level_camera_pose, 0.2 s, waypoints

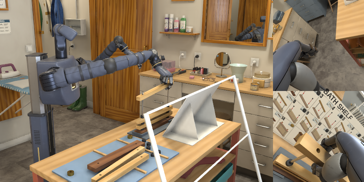R 181 456 1763, -4 100 -4, 79 0 -61, 11, tips 15 34 121, 23 61 124, 5 59 123, -10 43 55, -22 42 51. L -33 409 2193, 0 100 0, -99 0 14, 96, tips 15 12 123, 21 -106 124, 4 -106 125, -13 -107 122, -28 -104 102. Base. Camera 687, 0 26 97, 100 0 0
R545614691496600496579500439011t500500500i500500500m500500500r500500500l500500500 L492602798500600500401500514096t500500500i500500500m500500500r500500500l500500500 B500500500

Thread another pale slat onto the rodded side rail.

R545615691496600496579500439010t500502499i500499500m500499500
